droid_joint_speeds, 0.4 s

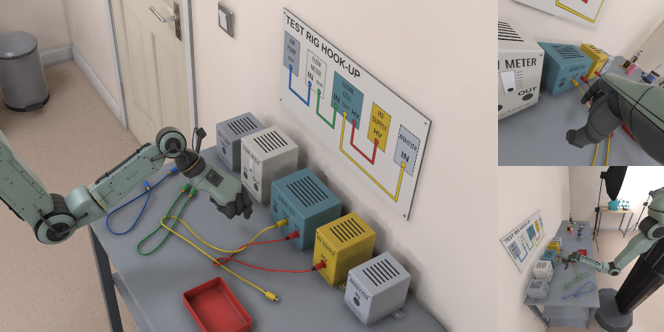R joints 8 13 103 -30 -85 60, 635 -168 78, 21 1 -98, 35 -94 7, 46, tips 21 12 149, 19 101 150, 8 53 89, -13 48 79. Torso joints 732. Base. Camera -99 -1202 1366, 45 59 -67, 80 -60 1

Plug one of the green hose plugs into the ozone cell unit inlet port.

[-0.48, -0.21, 0.22, -0.16, -0.01, 0.01, 0.59, -0.005, -0.004, 0.000, 0.000, 0.000, 0.000, 0.000, 0.000, 0.000, 0.000, 0.000, 0.000, 0.000, 0.000, 0.000, 0.000]
